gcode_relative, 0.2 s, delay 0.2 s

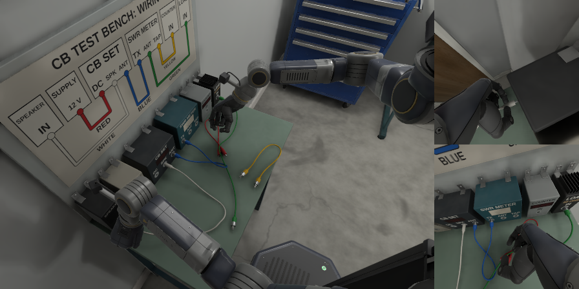R 524 -198 950, -13 70 -70, 82 -31 -47, 12, tips 17 28 106, 17 66 108, 6 43 74, -10 40 66, -21 39 60. L 610 181 889, 29 -39 -87, -2 -91 40, 0, tips 18 -37 106, 20 -57 108, 7 -45 62, -10 -43 56, -22 -42 50. Base. Camera 270 278 1602, 29 -53 -80, -88 -47 -1

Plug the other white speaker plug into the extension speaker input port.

T1 G91 G1 X0.0 Y0.0 Z0.0 A0.0 B0.0 C0.0 S12.4
T2 G91 G1 X0.0 Y0.0 Z0.0 A0.0 B0.0 C0.0 S0.2
T2 M100 (thumb) 0.5 -4.1 -4.0
T2 M100 (index) 1.3 3.3 -3.3
